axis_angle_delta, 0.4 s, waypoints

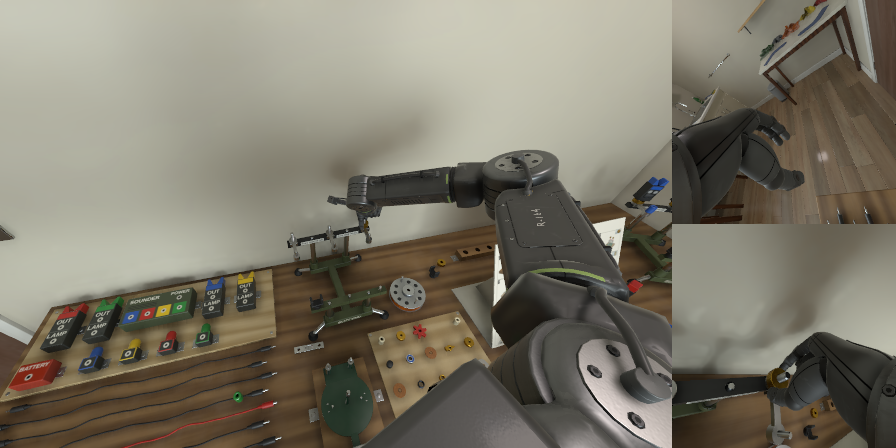R 568 -400 1021, -1 -1 -100, 60 -80 0, 15, tips 13 20 104, 13 58 105, 5 38 53, -8 35 47, -18 35 43. L 470 686 1109, -1 0 -100, 8 -100 0, 44, tips 12 -11 105, 20 -67 105, 6 -68 105, -8 -34 55, -18 -33 50. Base. Head -30 43. Camera 127 -40 1541, 63 -37 -68, -51 -86 0

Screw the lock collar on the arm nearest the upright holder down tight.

right position: -0.2 -0.1 -0.1; rotation: 0.01 0.01 1.00 52.5; gripper: 2.0; thumb: 0.0 -0.4 0.0; index: 0.1 0.3 0.0; middle: 0.0 0.0 0.1; ring: 0.0 -0.2 0.1; little: 0.1 -0.1 0.1
left position: 0.0 0.0 0.0; gripper: 4.4; thumb: 0.0 0.0 0.0; index: 0.0 0.0 0.0; middle: 0.0 0.0 0.0; ring: 0.0 0.0 0.0; little: 0.0 0.0 0.0
base: 0.0 0.0 0.0
head: 0.1 0.0
